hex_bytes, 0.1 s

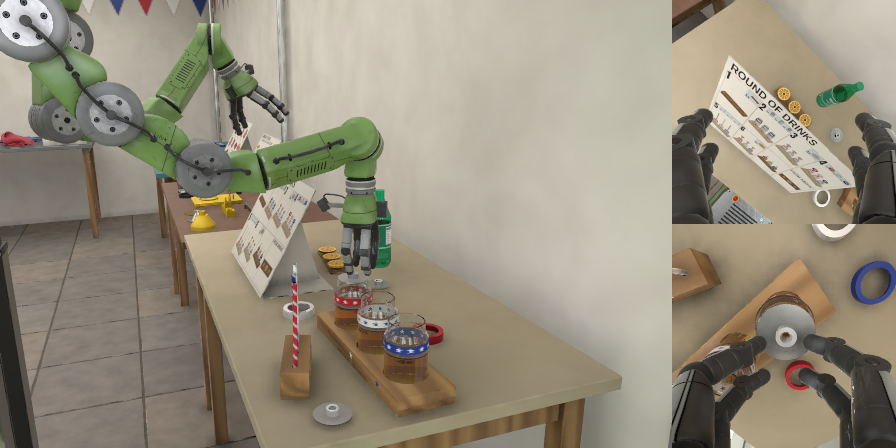R 46 381 1129, 0 100 0, 28 0 96, 32, tips 18 -23 146, 18 25 146, -18 22 147, -18 -22 146. L -208 129 1622, 44 85 29, 83 -26 -49, 126, tips 18 74 147, 18 -74 147, -18 -74 147, -18 74 147. Base. Camera 543, 0 25 97, 100 1 0

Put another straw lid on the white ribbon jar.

80E8077D17FD7FF622C697F382F7F38007B77E68007C07E68008467E7800800800800800800000800800800800800800800800800800800800800800800
